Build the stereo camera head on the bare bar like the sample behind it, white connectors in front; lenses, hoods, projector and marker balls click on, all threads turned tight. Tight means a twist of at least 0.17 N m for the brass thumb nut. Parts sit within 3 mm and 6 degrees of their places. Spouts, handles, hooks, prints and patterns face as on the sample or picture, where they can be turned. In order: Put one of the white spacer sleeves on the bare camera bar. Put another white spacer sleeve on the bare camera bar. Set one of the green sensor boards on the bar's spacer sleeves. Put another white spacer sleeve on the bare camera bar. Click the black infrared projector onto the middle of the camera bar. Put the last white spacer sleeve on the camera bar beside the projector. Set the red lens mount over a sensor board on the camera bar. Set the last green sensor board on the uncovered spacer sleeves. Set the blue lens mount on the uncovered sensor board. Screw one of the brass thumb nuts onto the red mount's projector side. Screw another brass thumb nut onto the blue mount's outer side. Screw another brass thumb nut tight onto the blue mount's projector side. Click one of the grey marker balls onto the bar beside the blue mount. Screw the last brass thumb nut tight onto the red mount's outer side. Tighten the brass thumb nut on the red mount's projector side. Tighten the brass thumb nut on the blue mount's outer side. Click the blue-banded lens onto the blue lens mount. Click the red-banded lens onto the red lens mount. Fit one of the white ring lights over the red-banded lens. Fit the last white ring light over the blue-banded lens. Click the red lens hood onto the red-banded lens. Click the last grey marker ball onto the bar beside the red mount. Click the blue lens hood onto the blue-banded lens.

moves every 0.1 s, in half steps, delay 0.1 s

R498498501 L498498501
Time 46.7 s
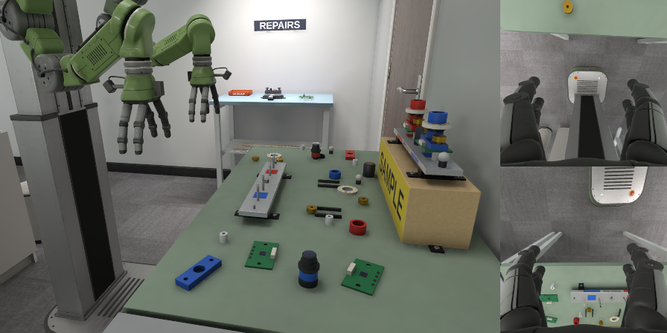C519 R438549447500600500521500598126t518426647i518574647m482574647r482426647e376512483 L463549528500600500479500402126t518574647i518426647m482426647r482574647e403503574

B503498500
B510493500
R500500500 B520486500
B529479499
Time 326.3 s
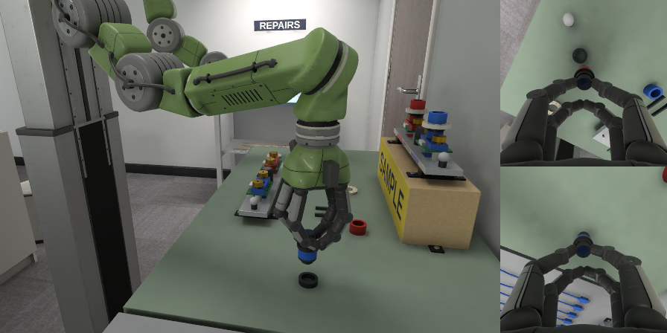C519 R522563369501600499596499527016t518484645i518516645m482505642r482495642e454513408 L549565529500600500541500409016t518517646i518484646m482494642r482505642e470512528

R473448607500490502500t500517493i500475488m500485492r500515492 L438440426i500522491r500489495
R472472619500488502500i500475489 L429464414499500502500t500486494i500520491m500510495r500490495
R473490623500486502500i500476489m500486493r500514493 L427484408t500486495i500519492m500509496r500491496
R473498621502486501500 L427496408t500487495m500508496r500492496
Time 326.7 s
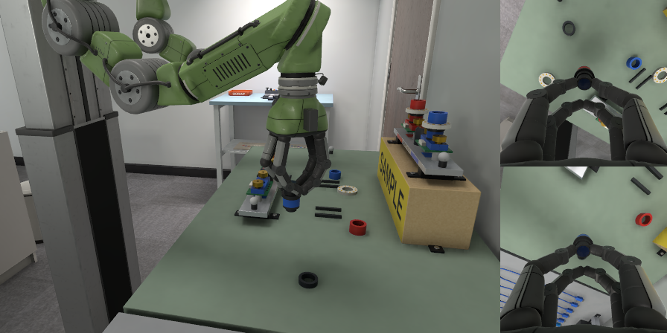C519 R517554391501600499594500534017t518483646i518516646m482505642r482495642e447516420 L536554513500600500541500409017t518517646i518484646m482494643r482505643e460511524

R471500624502488501500t500516493i500477489m500487493r500513493 L427500408499500502500i500518493m500507497r500492497
R471500624500488502500i500478490 L425500409497500505500t500488495i500517493r500493497
R471500622500486502500t500515494m500488494r500512494 L426500410m500506497r500494497
R473502613502488500500 L434502419t500489496i500516494m500505498r500494497
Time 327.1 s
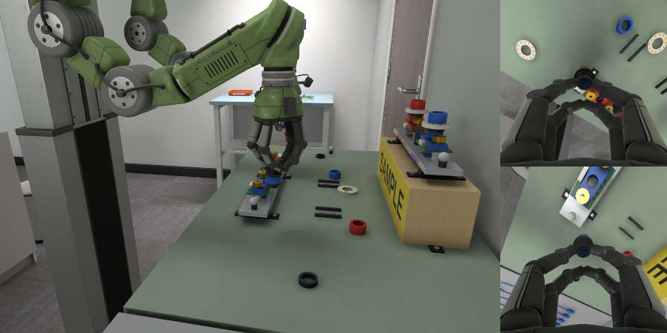C519 R512554414501600498591500542017t518483646i518516646m482506642r482495643e440518427 L522554495499600500541500409017t518517646i518484646m482494643r482506643e453513521

R475506596502490500500 L443506433i500515494r500495498e480502492
R482510572502492501500 L460510450e487502495
R489516542i500479491m500489495r500511494 L477514471t500490496m500505498
R494516518t500515494i500480491 L489514488
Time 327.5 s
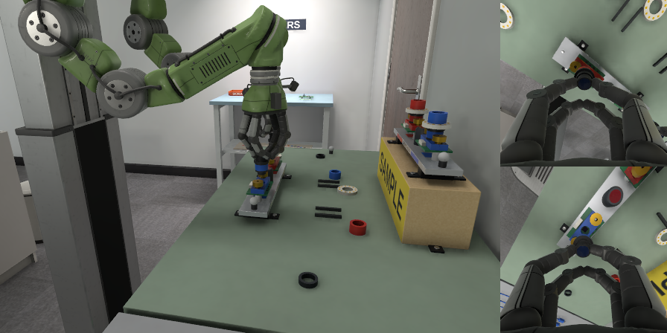C519 R507555434501600499587500549017t518483646i518516646m482506642r482495643e435520433 L511555481499600499541500409017t518517646i518484646m482494643r482506643e448513520

L495506497498500500500i500514495m500504498r500496498
Rm500490495r500510495
Li500513495
hold
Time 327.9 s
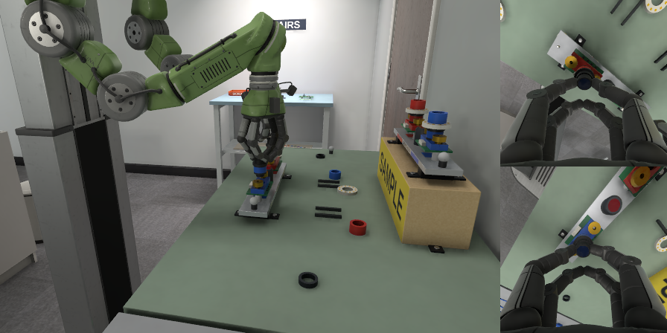C519 R507557436500600499587500549017t518483646i518516646m482506643r482495643e434522434 L510557479498600498541499409017t518517646i518484646m482494643r482506643e448515520

L498498500
Rt500514494i500481492
hold
hold
hold
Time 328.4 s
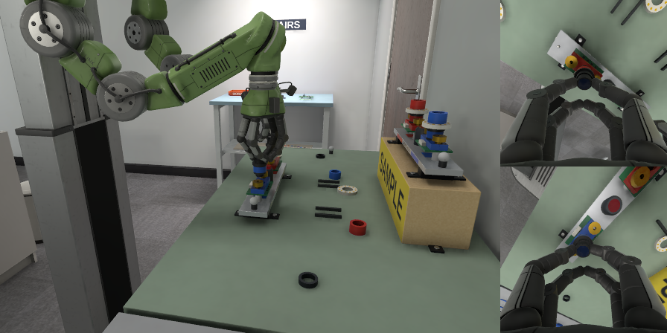C519 R507557436500600499587500549017t518483646i518516646m482506643r482495643e434522434 L510557479498600498541499409017t518517646i518484646m482494643r482506643e448515520

R500500500498500499500 L498500499502500500500
R502504500 L500504498504500499500
R500508500 L500508498
R500512500 L500512498
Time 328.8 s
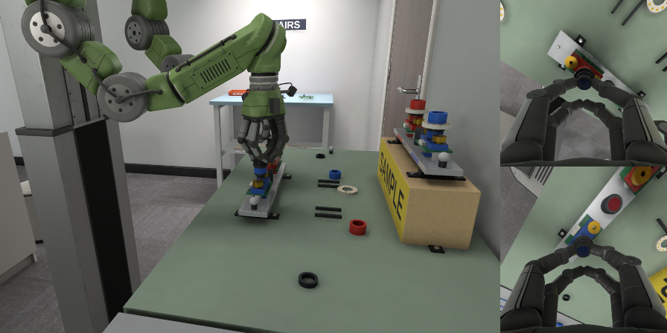C519 R507558436501600498587500549017t518483646i518516646m482506643r482495643e434522434 L510558479498600500541501409017t518517646i518484646m482494643r482506643e448515519

R498514500 L498512500500500500500
R498512500 L498512500
R498510500 L498512500
R498510500 L498510500
